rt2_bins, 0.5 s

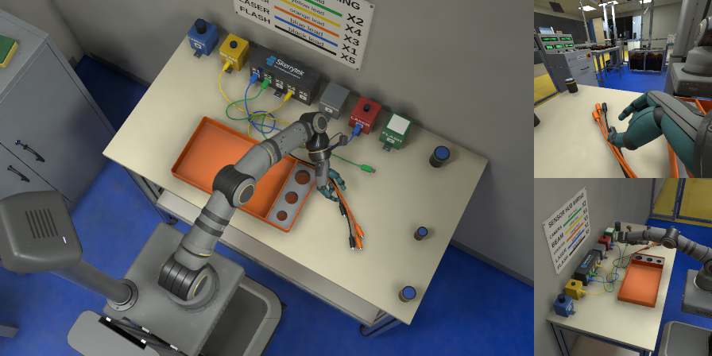R 489 -234 72, 0 -74 -67, -100 0 0, 15, tips 13 20 104, 13 59 106, 5 36 62. Base. Camera -31 -352 1619, 28 20 -94, 50 -87 -3

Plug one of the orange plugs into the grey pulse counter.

0 101 89 105 132 128 93 206 128 128 128 128 128 128 128 128 128 128 128 128
